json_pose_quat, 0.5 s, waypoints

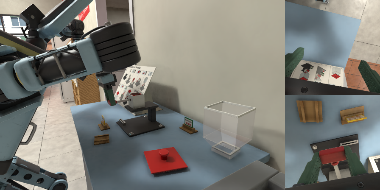R 388 -146 146, 17 0 -99, -1 100 0, 47. L 333 275 315, 0 0 -100, 0 100 0, 110. Base. Camera 207 -829 338, 43 87 -24, 89 -45 -4
{"right": {"position": [0.388, -0.146, 0.146], "rotation": [0.085, -0.003, 0.996, -0.002], "gripper": 0.047}, "left": {"position": [0.333, 0.275, 0.315], "rotation": [0.000, 0.000, 1.000, 0.000], "gripper": 0.110}, "base": [0.000, 0.000, 0.000]}

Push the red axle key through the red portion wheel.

{"right": {"position": [0.426, -0.145, 0.144], "rotation": [0.086, -0.003, 0.996, -0.002], "gripper": 0.037}}
